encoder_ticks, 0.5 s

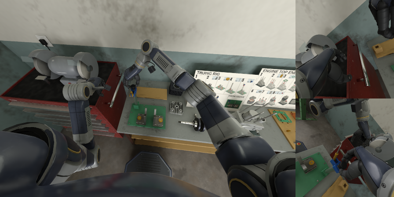R joints -11 75 -55 41 88 -87 -69, 503 145 272, 0 0 -100, -44 90 0, 25, tips 15 26 124, 23 67 125, 6 66 125, -10 40 66, -21 39 60. L joints 59 17 -41 123 9 -85 5, 464 333 257, 21 8 -97, -94 -25 -23, 56, tips 15 -12 125, 24 -82 125, 7 -83 125, -10 -40 66, -22 -39 59. Torso joints 661. Base. Camera 106 10 731, 56 6 -82, 11 -99 0
1919,2906,1426,2519,3053,1056,1265,25,15,26,124,23,67,125,6,66,125,-10,40,66,-21,39,60,2721,2242,1576,3445,2154,1084,2101,56,15,-12,125,24,-82,125,7,-83,125,-10,-40,66,-22,-39,59,661,0,0,2048

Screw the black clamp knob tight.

2019,2798,1407,2847,2762,1208,1881,6,18,52,115,22,53,121,5,52,119,-10,40,63,-21,39,57,2721,2244,1578,3445,2157,1083,2101,56,15,-11,125,24,-83,125,7,-83,125,-10,-40,66,-21,-39,59,660,0,0,2048
